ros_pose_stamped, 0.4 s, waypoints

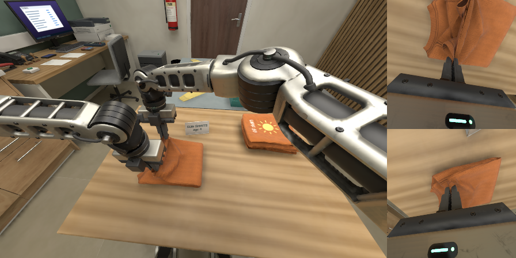R 442 111 87, -13 -7 -99, -8 -99 8, 3. L 316 123 85, 11 -9 -99, -10 -99 8, 4. Base. Head 0 46. Camera 121 0 452, 70 0 -72, 0 -100 0
right_pose: {position: {x: 0.4417, y: 0.1107, z: 0.0868}, orientation: {x: 0.996, y: -0.045, z: -0.066, w: 0.038}}
right_gripper: {position: 0.0035}
left_pose: {position: {x: 0.3159, y: 0.1227, z: 0.0854}, orientation: {x: 0.996, y: -0.045, z: 0.057, w: 0.045}}
left_gripper: {position: 0.0036}
base: {forward: 0.0000, left: 0.0000, turn_left: 0.000}
head: {pan: 0.002, tilt: 0.799}

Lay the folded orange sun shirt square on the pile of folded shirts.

right_pose: {position: {x: 0.4441, y: 0.1346, z: 0.0517}, orientation: {x: 0.996, y: -0.045, z: -0.064, w: 0.037}}
right_gripper: {position: 0.0000}
left_pose: {position: {x: 0.3178, y: 0.1453, z: 0.0507}, orientation: {x: 0.996, y: -0.045, z: 0.058, w: 0.044}}
left_gripper: {position: 0.0001}
base: {forward: -0.0001, left: 0.0000, turn_left: 0.000}
head: {pan: 0.000, tilt: 0.796}
